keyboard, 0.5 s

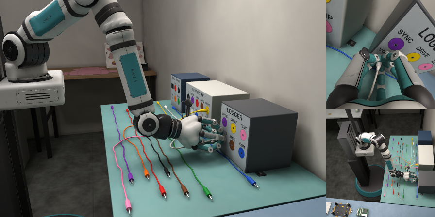R 182 337 778, 93 29 23, 14 29 -94, 4, tips 0 -8 141, 7 -2 140, 4 8 141, -6 12 143, -11 -8 143. Base. Camera 393, 0 29 96, 100 1 0

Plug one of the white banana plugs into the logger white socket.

> thumb 0 -22 17 index 29 -8 27 middle 18 28 30 ring -20 32 32 little -32 -15 32
